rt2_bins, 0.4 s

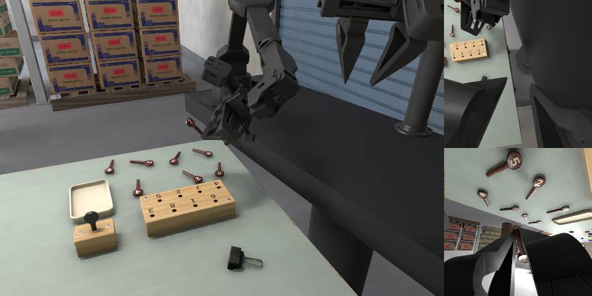R 332 -129 100, 43 -66 -62, 70 67 -23, 6. L 250 161 274, -10 -30 -95, -84 53 -8, 33. Camera 602 426 381, -43 -78 -45, -87 49 -1

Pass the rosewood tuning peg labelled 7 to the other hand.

0 117 134 135 80 123 158 255 135 119 126 129 129 129 127
